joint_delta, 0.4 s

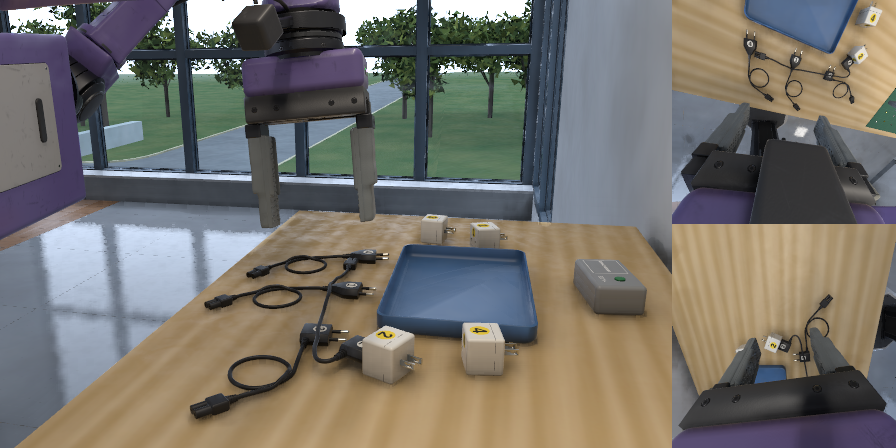R joints 119 45 74 94 59 120 97, 538 -242 173, 8 -17 -98, -100 2 -9, 70. L joints 141 28 60 94 -15 -92 81, 478 67 248, 5 -19 -98, 0 -98 19, 94. Torso joints 651. Camera 603 -741 302, -10 96 -27, 100 10 -2

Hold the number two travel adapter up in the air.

R468476494503505425371500
